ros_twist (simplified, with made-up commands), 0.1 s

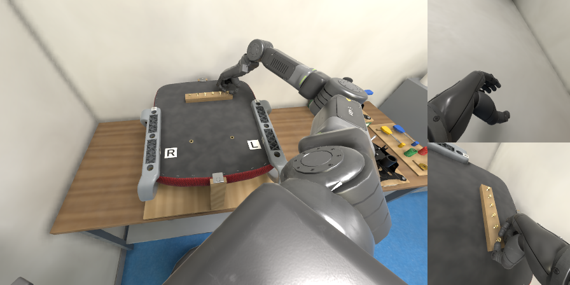R 485 -547 269, 0 0 -100, 94 33 0, 6, tips 18 32 106, 18 62 107, 6 43 74, -10 41 66, -21 39 60. L 446 277 352, 95 -8 -29, -30 -23 -93, 60, tips 15 -9 124, 21 -84 125, 4 -84 125, -13 -85 121, -28 -87 109. Base. Head -43 50. Camera 49 -54 709, 47 -44 -77, -68 -73 0

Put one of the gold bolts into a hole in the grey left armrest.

right_twist: {linear: {x: -0.003, y: 0.002, z: -0.017}, angular: {x: 0.00, y: 0.00, z: 0.00}}
right_gripper: {position: 0.006}
right_thumb: {thumb_x: 0.000, thumb_y: 0.000, thumb_z: 0.000}
right_index: {index_x: 0.000, index_y: 0.000, index_z: 0.000}
right_middle: {middle_x: 0.000, middle_y: 0.000, middle_z: 0.000}
right_ring: {ring_x: 0.000, ring_y: 0.000, ring_z: 0.000}
right_little: {little_x: 0.000, little_y: 0.000, little_z: 0.000}
left_twist: {linear: {x: 0.000, y: 0.000, z: 0.000}, angular: {x: 0.00, y: 0.00, z: 0.00}}
left_gripper: {position: 0.060}
left_thumb: {thumb_x: 0.000, thumb_y: 0.000, thumb_z: 0.000}
left_index: {index_x: 0.000, index_y: 0.000, index_z: 0.000}
left_middle: {middle_x: 0.000, middle_y: 0.000, middle_z: 0.000}
left_ring: {ring_x: 0.000, ring_y: 0.000, ring_z: 0.000}
left_little: {little_x: 0.000, little_y: 0.000, little_z: 0.000}
cmd_vel: {linear: {x: 0.000, y: 0.000}, angular: {z: 0.00}}
head: {pan: 0.00, tilt: 0.00}
